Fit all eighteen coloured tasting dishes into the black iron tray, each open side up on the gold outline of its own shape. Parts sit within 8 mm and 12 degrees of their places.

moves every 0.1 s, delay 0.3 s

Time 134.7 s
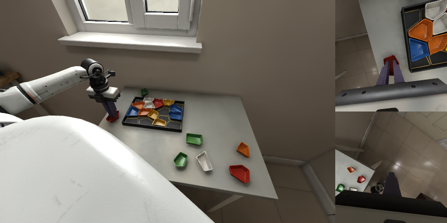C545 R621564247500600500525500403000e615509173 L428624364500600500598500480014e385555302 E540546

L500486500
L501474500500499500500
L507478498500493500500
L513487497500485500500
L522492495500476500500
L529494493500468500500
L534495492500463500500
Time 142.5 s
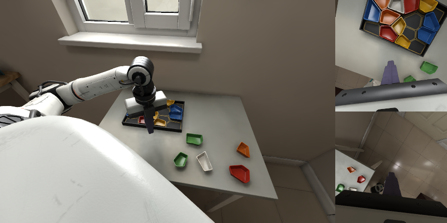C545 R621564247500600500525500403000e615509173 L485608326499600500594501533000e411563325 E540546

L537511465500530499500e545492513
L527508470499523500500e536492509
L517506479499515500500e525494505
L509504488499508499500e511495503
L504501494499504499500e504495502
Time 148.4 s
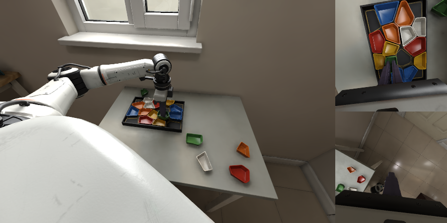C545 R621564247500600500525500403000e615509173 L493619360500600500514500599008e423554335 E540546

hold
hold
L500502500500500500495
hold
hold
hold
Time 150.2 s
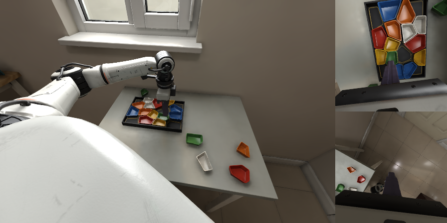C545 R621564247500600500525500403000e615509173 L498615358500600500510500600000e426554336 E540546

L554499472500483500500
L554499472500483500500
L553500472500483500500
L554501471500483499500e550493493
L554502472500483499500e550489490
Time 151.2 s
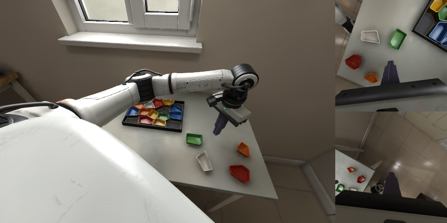C545 R621564247500600500525500403000e615509173 L555613328499600499449500586000e481558333 E540546

L523504488500493499500
L513503494500496499500
L507502498
hold
L501500500
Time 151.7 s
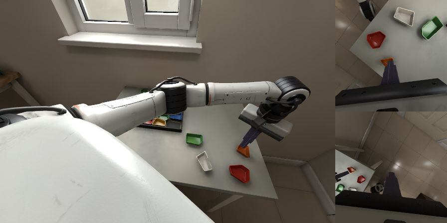C545 R621564247500600500525500403000e615509173 L577615316499600500430500572000e502555319 E540546

hold
hold
L500506501500499500500
L500512501
L501514501500499500500
L501513500
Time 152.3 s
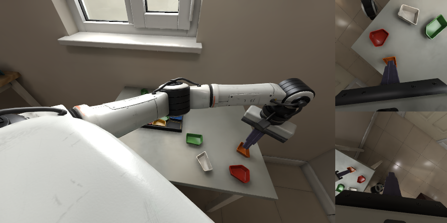C545 R621564247500600500525500403000e615509173 L579616315500600500429500570000e504555318 E540546

L500510500
L500506500
L500503500
hold
hold
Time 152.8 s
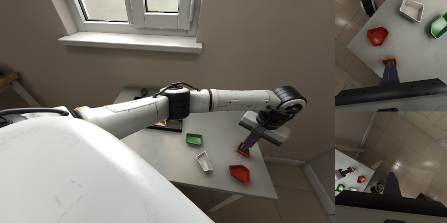C545 R621564247500600500525500403000e615509173 L579622316500600500428500569000e504557316 E540546

hold
L500500500500500500509
hold
hold
hold
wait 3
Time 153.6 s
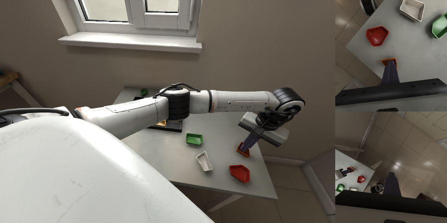C545 R621564247500600500525500403000e615509173 L579623316500600500428500569002e504558316 E540546

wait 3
L500486500
L498474501
L490479506500502500500
L480490513500504500500
L468494521500507500500
L457495527500510500500e460507528
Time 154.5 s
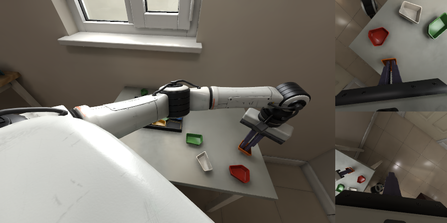C545 R621564247500600500525500403000e615509173 L579617316500600500428500569006e504555318 E540546

L450496531499511500500e452507528
L446498534499512501500e449504525
L446498535500512501500
L445498534500512501500
L445498535500512501500
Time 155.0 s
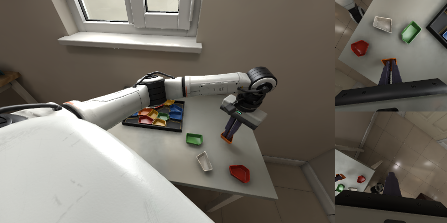C545 R621564247500600500525500403000e615509173 L559613328501600500439501579006e485557331 E540546

L446499535500512501500
L446499534499512501500
L446499534499512500500
L446500535500512500500
L445500535500512501500
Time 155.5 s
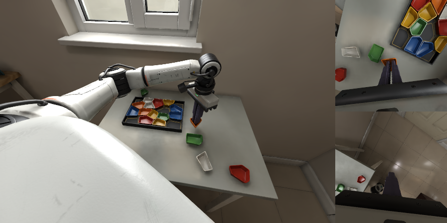C545 R621564247500600500525500403000e615509173 L529612347500600500459500591006e454556340 E540546

L445500534500512501500
L446500535500512500500
L446501535500513500500
L445502535501513501500
L446501534501512501500
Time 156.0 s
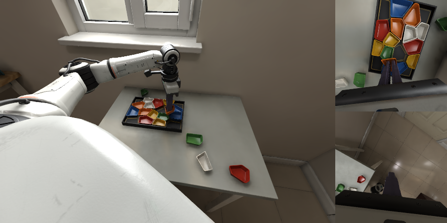C545 R621564247500600500525500403000e615509173 L498612366500600500481500598006e429551338 E540546

L447501534500512500500
L454501530500511500500
L463501523500509501500
L475502515501506501500
L486502509501503500500
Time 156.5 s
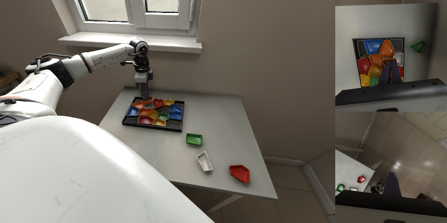C545 R621564247500600500525500403000e615509173 L468613386501600499505501600006e414546333 E540546

L494501504
hold
hold
hold
L500500500
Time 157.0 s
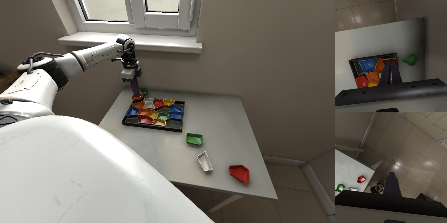C545 R621564247500600500525500403000e615509173 L455613393501600500515500599006e412545332 E540546

L500504500
L500510500500498500500
L500515500
L500516500500499500500
L500514500
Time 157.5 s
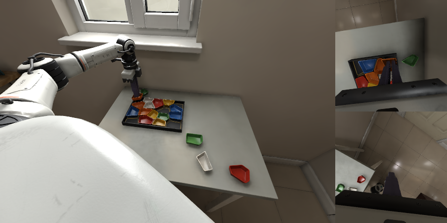C545 R621564247500600500525500403000e615509173 L455615393500600500514500599006e412546332 E540546

L501510500
L500506500
hold
hold
hold
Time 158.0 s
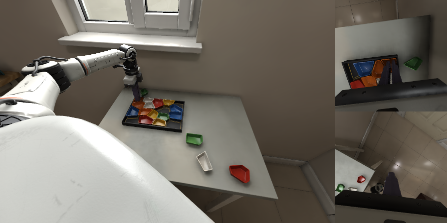C545 R621564247500600500525500403000e615509173 L455622393500600500512500599006e413548332 E540546

L500502500500500500495
hold
hold
hold
hold
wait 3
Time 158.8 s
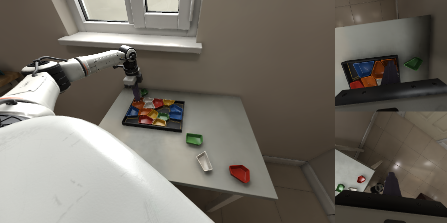C545 R621564247500600500525500403000e615509173 L455622393500600500512500599000e413548332 E540546

L500489500
L500479500500501500500
L501481499500506500500
L502489497500514500500
L504494497500523501500
L506497502500529501500
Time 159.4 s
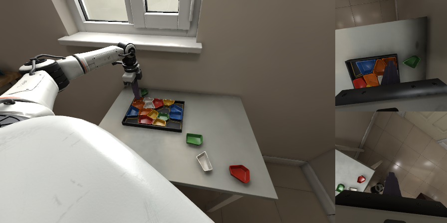C545 R621564247500600500525500403000e615509173 L455617393500600500514500599000e412547332 E540546

L509500522500526500500
L510501542501520500500
L510502544508514499500
L508502536515509499500
L504502525513505499500
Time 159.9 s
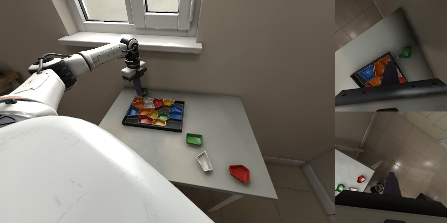C545 R621564247500600500525500403000e615509173 L459614399500600500555500584000e417547334 E540546

L502503515508502499500
L501503508504501499500
L500501503
L500500501501500500500
hold
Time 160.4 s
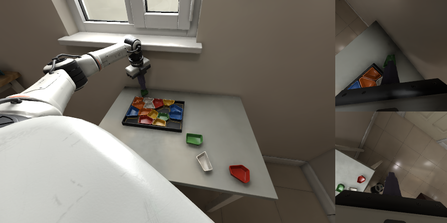C545 R621564247500600500525500403000e615509173 L462616414503598517565485574000e423548337 E540546

hold
L500506500500501500500
L500512500499502501500
L501514500
L500513500499501500500
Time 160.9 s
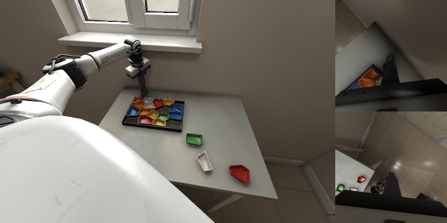C545 R621564247500600500525500403000e615509173 L462616414503598518566484574000e423548336 E540546

L500510499499501500500
L500506500
L500503500
L500501500
hold
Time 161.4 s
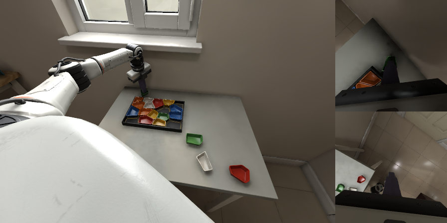C545 R621564247500600500525500403000e615509173 L462623414502599516568486572000e425551337 E540546

hold
L500500500500500500509
hold
hold
hold
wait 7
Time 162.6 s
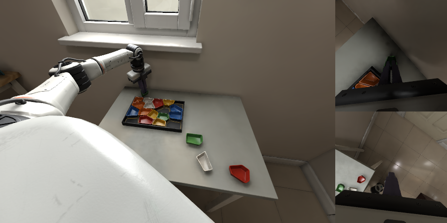C545 R621564247500600500525500403000e615509173 L462623414502599516568486572007e425551337 E540546

hold
hold
hold
L500500500500500500504
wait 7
L500486500501500500500
L501474499
L506477493500498500500
L514487485499495500500
L524492480499492500500
L534494476499489500500
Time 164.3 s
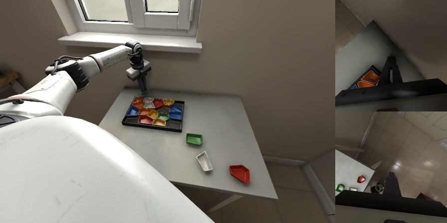C545 R621564247500600500525500403000e615509173 L462617414502598517568486572008e424549337 E540546

L543496474499487500500
L547497474500485500500
L549499475500484500500
L549500476499484500500
L549500477500485500500
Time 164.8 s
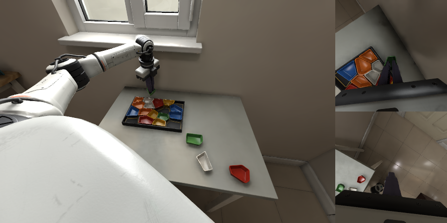C545 R621564247500600500525500403000e615509173 L477612403499599516554486583008e426549337 E540546

L548501477500485500500
L542502480500487499500
L534502485500489499500
L522502490500493500500
L513502494500496500500
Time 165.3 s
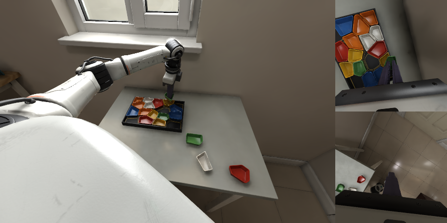C545 R621564247500600500525500403000e615509173 L504612390494599516527487595008e444552341 E540546

L505502497
L501501499
hold
hold
L500507501500502500500
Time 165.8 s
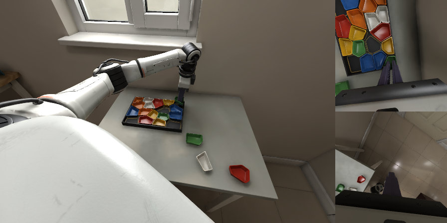C545 R621564247500600500525500403000e615509173 L516613384493599515515486598008e454553340 E540546

L501514501500504500500
L501517500
L500515500500501500500
L500511500
L500508500
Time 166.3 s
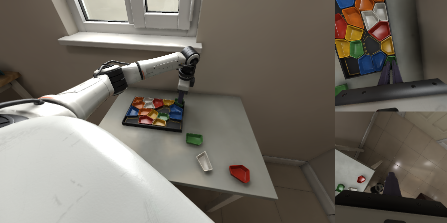C545 R621564247500600500525500403000e615509173 L516617385493599515519486597008e454554340 E540546

hold
hold
hold
L500501500500500500495
hold
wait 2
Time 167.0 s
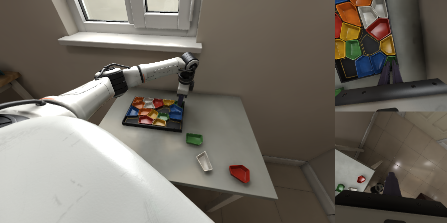C545 R621564247500600500525500403000e615509173 L516622385493599515519486597008e454556340 E540546

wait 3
L500500500
hold
hold
L500490500491500496500
L501480498484500493500
L505481491489501495500
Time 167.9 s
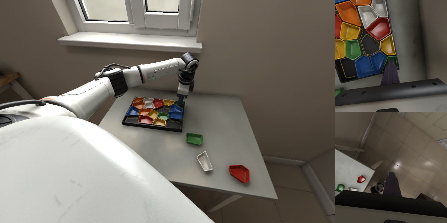C545 R621564247500600500525500403000e615509173 L516622385493599515519486597000e454557340 E540546

L511488481
L517492469500501500500
L522495460500501500500
L526497453499502500500
L528498450499502500500
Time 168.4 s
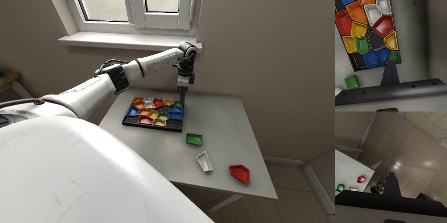C545 R621564247500600500525500403000e615509173 L519614379500600500520500598000e455554340 E540546

L528499449500502500500
L528499448500502500500
L529499448499502500500
L529500449499502500500
L529501449499502500500
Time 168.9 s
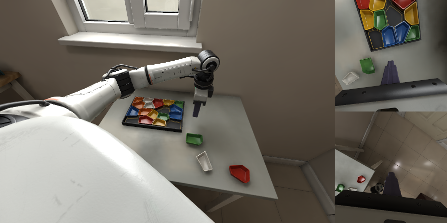C545 R621564247500600500525500403000e615509173 L534613352500600501523499597000e460557339 E540546

L529501448500502500500e530498491
L528502448500502500500e532494490
L528502449499502500500
L528502449499502500500
L528503450500502500500
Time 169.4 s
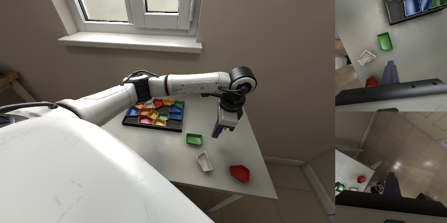C545 R621564247500600500525500403000e615509173 L551613323500600501527499596000e476559334 E540546

L524503456500502499500
L519503465500502499500
L513503478
L507503488
L503502494
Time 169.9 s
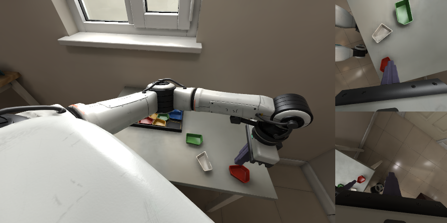C545 R621564247500600500525500403000e615509173 L565615297500600501531500595000e495559324 E540546

hold
L501501500
hold
L500500500
hold
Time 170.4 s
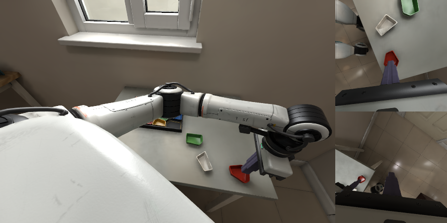C545 R621564247500600500525500403000e615509173 L568616292500600500531500595000e500559320 E540546

L500501500
L501506500
L501513500
L501515500
L501514500
L500511500
L499508500
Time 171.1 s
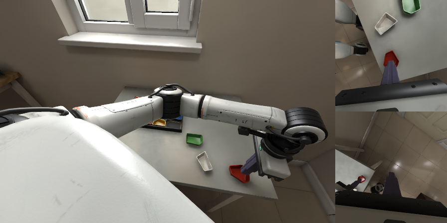C545 R621564247500600500525500403000e615509173 L568619292500600500531500595000e499560319 E540546

L500504500
hold
hold
hold
L500500500500500500520
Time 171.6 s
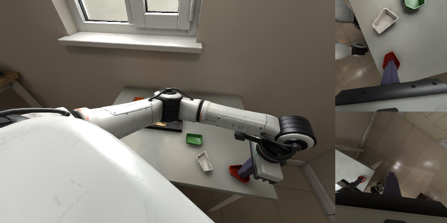C545 R621564247500600500525500403000e615509173 L569624292500600500531500595000e499563319 E540546

hold
hold
hold
hold
hold
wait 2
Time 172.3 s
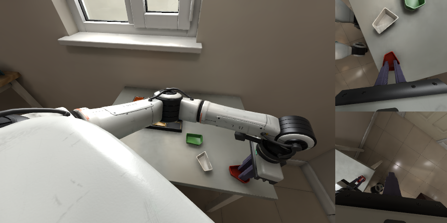C545 R621564247500600500525500403000e615509173 L569624291500600500531500595019e499563319 E540546

L500486500
L499474502
L493478508500498500500
L485488516499497500500
L476493527499495500500e476503518
L469495536500493501500e467497524
L464497541500492501500e460489528
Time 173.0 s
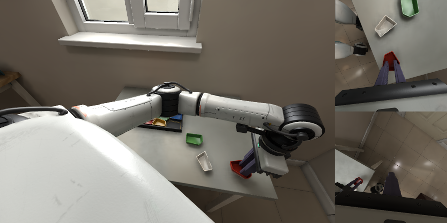C545 R621564247500600500525500403000e615509173 L566616294500600500529500596019e498559321 E540546

L461497544500492500500
L460498544500492500500
L460498545500492501500
L460498545500491501500
L460499545500491501500
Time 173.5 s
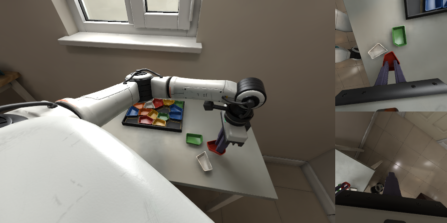C545 R621564247500600500525500403000e615509173 L547614315501600500516500599019e478557334 E540546

L460500545500492501500
L460500545500492500500
L460500545500491500500
L460501545500491501500
L461502545500492501500
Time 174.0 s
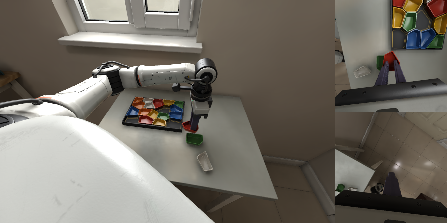C545 R621564247500600500525500403000e615509173 L525613340500600500500500600019e453554340 E540546

L462502544501492500500
L466501538501493500500
L472501531500494500500
L482501521500496501500
L490502512501498501500
